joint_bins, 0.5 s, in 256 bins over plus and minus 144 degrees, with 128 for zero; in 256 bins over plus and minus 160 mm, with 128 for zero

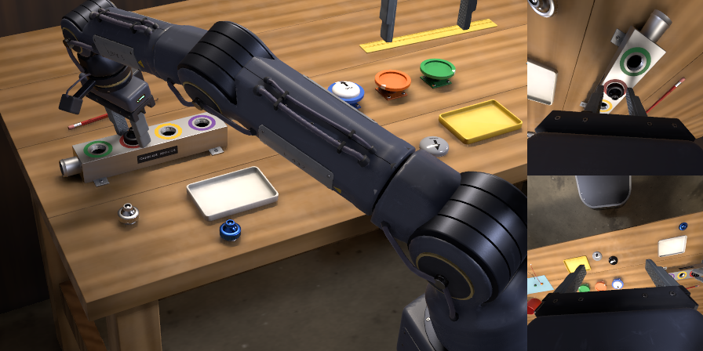R joints -35 40 13 70 -22 85 50, 441 67 290, 0 0 -100, 0 100 0, 110. L joints 29 64 10 31 -12 75 -84, 641 457 56, 14 -22 -97, 85 52 0, 41. Torso joints 523. Camera -518 657 876, 74 -27 -61, -33 -94 2

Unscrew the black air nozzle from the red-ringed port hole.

128 128 128 128 128 128 128 255 127 124 125 136 129 120 144 59 128
